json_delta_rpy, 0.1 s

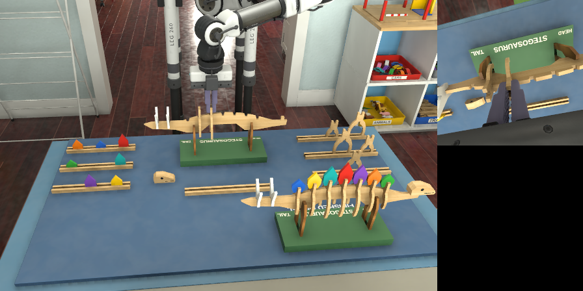R 618 -38 180, 0 0 -100, -1 100 0, 5. Base. Camera 1569 -99 739, -81 7 -59, 8 100 1

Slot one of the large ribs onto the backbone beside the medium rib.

{"arm": {"grip": 0.18}}
